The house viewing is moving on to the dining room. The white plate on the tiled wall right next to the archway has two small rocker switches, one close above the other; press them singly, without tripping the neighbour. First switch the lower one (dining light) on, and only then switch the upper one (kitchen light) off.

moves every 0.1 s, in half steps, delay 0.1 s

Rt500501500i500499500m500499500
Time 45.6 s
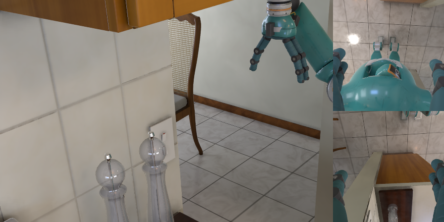C524 R568594521499600500570500428126t500425646i512574647m488574647e588564588 L620595462500600499430500572126t500575645i512426647m488426647e675555415

R498508502498498500500t500509500i500491500m500491500
R497518504494494501500t500512500i500488500m500488500
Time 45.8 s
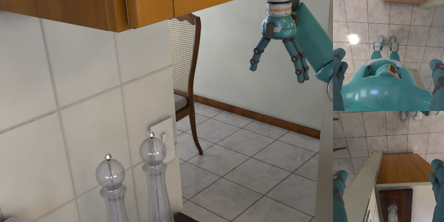C524 R568594521499600499570500429125t500428646i512570647m488570647e587564589 L620594462500600499430500572126t500575645i512426647m488426647e675555415

R493534503489490502500t500511499i500489499m500489499
R487550502487486504500t500508499i500490499m500490499e465556532
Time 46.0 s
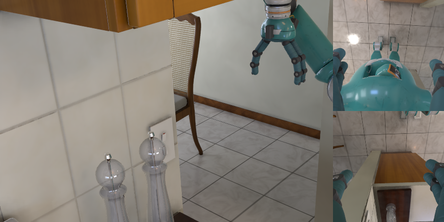C524 R567598522499600495573498432108t500437646i512562647m488562647e584569591 L620594462500600499431500572126t500575645i512426647m488426647e675555415

R486558501485482503500t500506500i500496500m500496500e475556536
R482562499486482508500t500506500i500495500m500495500e487550534
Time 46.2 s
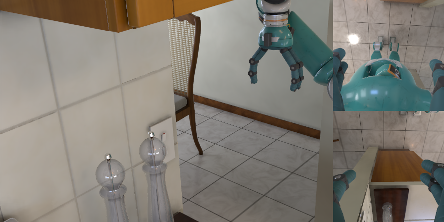C524 R566604522498599489577495437099t500441645i512557646m488557646e581576595 L620595462500600499431500572126t500575645i512426647m488426647e675555415

R479566494485482514500t500500501i500497501m500497501e508532534
R472566489487484516500t500506502i500489501m500489501
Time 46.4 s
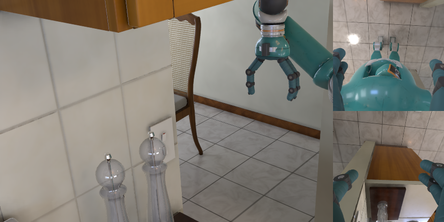C524 R563612521494598483582495443095t500443646i512555647m488555647e581580599 L620595462500600499430500572126t500575645i512426647m488426647e675555415

R461566480492486523500t500502500i500498500m500498500
R455564471496488530500
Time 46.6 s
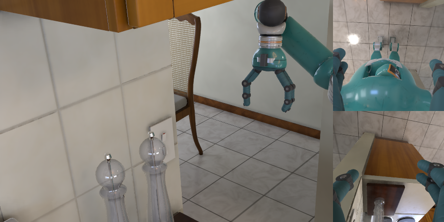C524 R559619519487597480585500447087t500446647i512550647m488550647e583580601 L620594463500600499430500572126t500575645i512426647m488426647e675554415

R452552462500492533500t500511500i500493500m500493500
R451540460506498534500t500499499i500502499m500502499
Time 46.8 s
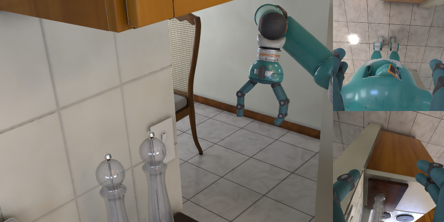C524 R555624516479595479586508450089t500446646i512552647m488552647e583580601 L620595462500600499431500572126t500575645i512426647m488426647e675554415

R453528459510500532500t500498499
R457518459511502530500i500505500m500505500
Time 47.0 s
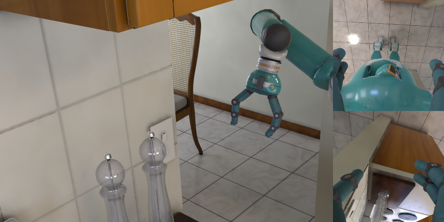C524 R549628512467593482585520451084t500449646i512550647m488550647e577582597 L620595462500600499431500572126t500575645i512426647m488426647e675554415

R457512459513504531500i500502500m500502500e385608409
R455508457514506531500e409584397
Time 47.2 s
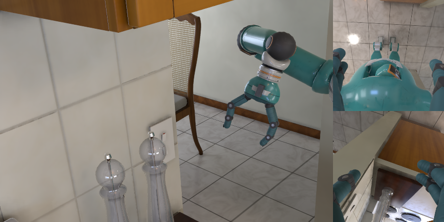C524 R544630507457589486581531451090t500446645i512553647m488553647e564592590 L620595462500600499431500572126t500575645i512426647m488426647e675554415

R460502454518506532500e436548396
R462500454520506532500e456518410
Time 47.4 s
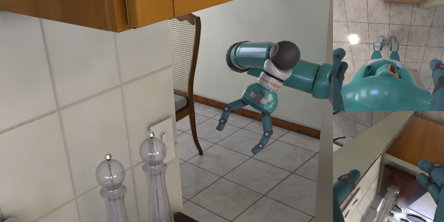C524 R538630501444583494574547452090t500446645i512553647m488553647e551604573 L620594462500600499431500572126t500575645i512426647m488426647e675555415

R463498458519504530500e478486423
R465498461520504526500e488468437
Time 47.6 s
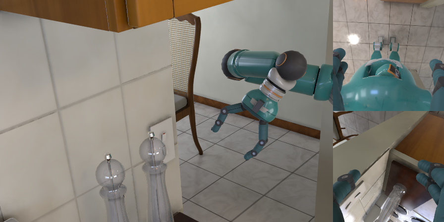C524 R534630498437578500569556454090t500446645i512553647m488553647e549604568 L620594462500600499431500572126t500575645i512426647m488426647e675555415

R467496461520504526500e495452438
R467494461521504526500e500448435
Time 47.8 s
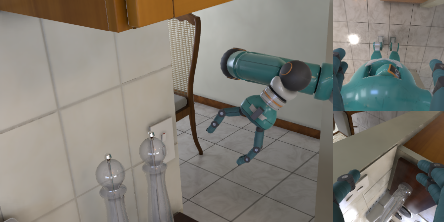C524 R530629493430571507563565458090t500446645i512553647m488553647e547601561 L620595462500600499430500572126t500575645i512426647m488426647e675555415

R465494461521504526500e504450434 Le502498500
R463496460524506525500e507454428 Le502502500
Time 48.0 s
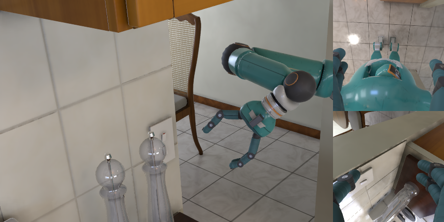C524 R525628488422561515553577464090t500446645i512553647m488553647e548592550 L620594462500600499431500572126t500575645i512426647m488426647e675554415

R463492460524506525500e512460423
R463488460526504525500e514466427
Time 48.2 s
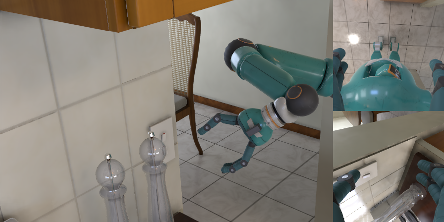C524 R521627484417551522544585470090t500446645i512553647m488553647e549588541 L620595462500600499430500572126t500575645i512426647m488426647e675555415

R465488461526504525500e516474424
R467488461524504525500e520476426
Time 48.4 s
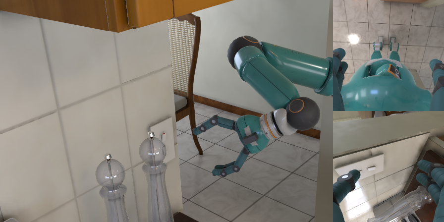C524 R517625479413540529535591478090t500446645i512553647m488553647e551584533 L620594463500600499431500572126t500575645i512426647m488426647e675554415

R470492466523504521500e518486434
R477492473517502515500e518488448
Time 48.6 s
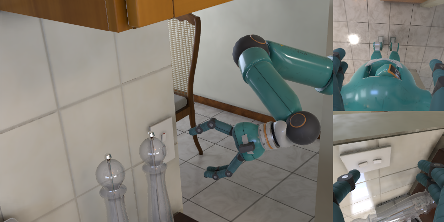C524 R513624476411530534527595486090t500446645i512553647m488553647e553583525 L620595462500600499431500572126t500575645i512426647m488426647e675554415

R485494483512502510500e516484466
R492494490507500507500e512488478
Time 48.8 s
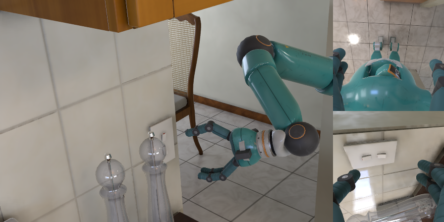C524 R511623474410524536522597490090t500446645i512553647m488553647e555581521 L620594462500600499431500572126t500575645i512426647m488426647e675554415

R495500493e506494491
hold
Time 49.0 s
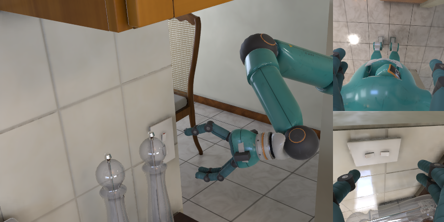C524 R511623473409523536521597492090t500446645i512553647m488553647e555580520 L620595462500600499431500572126t500575645i512426647m488426647e675554415

R500500500500500500500
hold
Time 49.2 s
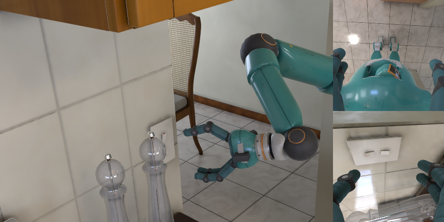C524 R510623473409523536521597492090t500446645i512553647m488553647e556580520 L620595462500600499431500572126t500575645i512426647m488426647e675554415

hold
hold
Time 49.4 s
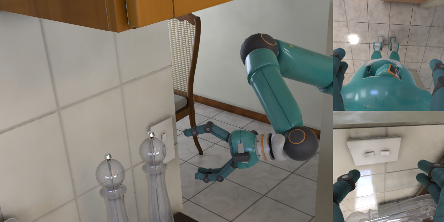C524 R511623473409523536521597492090t500446645i512553647m488553647e556580520 L620595462500600499431500572126t500575645i512426647m488426647e675554415

R496514499e503498494
R490528500e505500487
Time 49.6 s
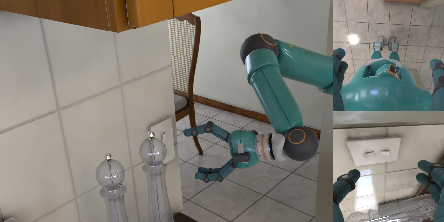C524 R510624473409523536521597492090t500446645i512553647m488553647e556580519 L620595462500600499431500572126t500575645i512426647m488426647e675554415

R484542501e499514482
R479554502e493526484
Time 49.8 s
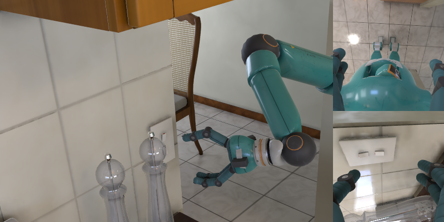C524 R509626473409523536521597492090t500446645i512553647m488553647e556580518 L620594462500600499430500572126t500575645i512426647m488426647e675554415

R475564505500500500500
R472556509
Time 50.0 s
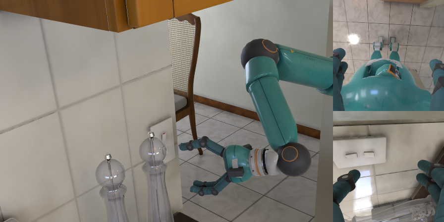C524 R507633473409522536521597492090t500446645i512553647m488553647e555583517 L620595462500600499431500572126t500575645i512426647m488426647e675554415

R472538517
R473518523
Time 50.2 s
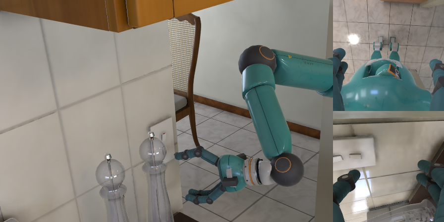C524 R503639474409522536521597492090t500446645i512553647m488553647e554587516 L620595462500600499431500572126t500575645i512426647m488426647e675554415

R478506520
R485502515
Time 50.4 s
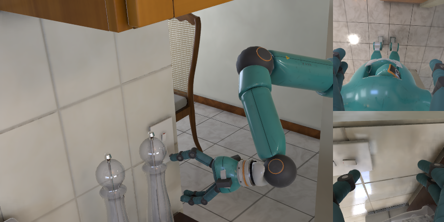C524 R500640477409522536521597492090t500446645i512553647m488553647e552588519 L620594462500600499431500572126t500575645i512426647m488426647e675554415

R487500514
R487500514
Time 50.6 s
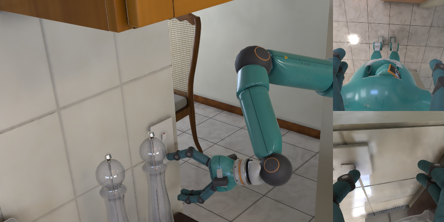C524 R499641479409522536521597492090t500446645i512553647m488553647e552588520 L620594462500600499431500572126t500575645i512426647m488426647e675554415

R485500515
R482502519
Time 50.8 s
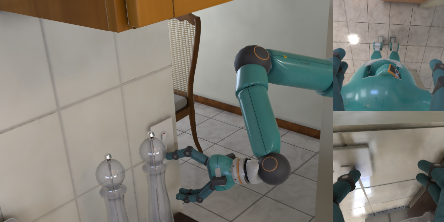C524 R498640479409522535520598492088t500448645i512553647m488553647e552588522 L620595462500600499431500572126t500575645i512426647m488426647e675554415

R485502515
Rt500496501
